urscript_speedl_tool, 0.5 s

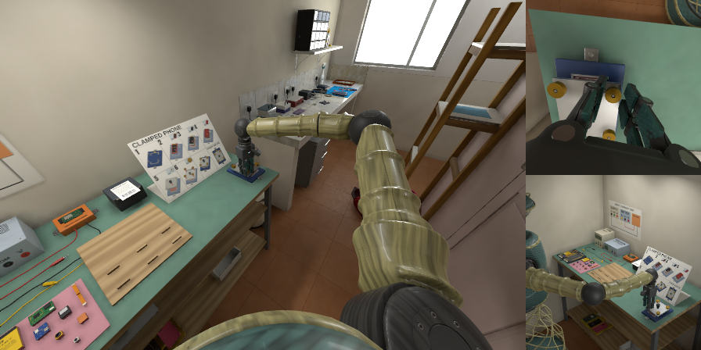R -83 575 764, 0 100 0, -72 0 -69, 31. Base. Camera 634, 0 62 78, 100 0 0

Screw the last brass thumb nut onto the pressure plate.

speedl(in_tool([0.001, -0.002, 0.000, 0.00, 0.00, -0.10]), a=5)
rq_move(224)
set_base([0.000, 0.000, 0.000])
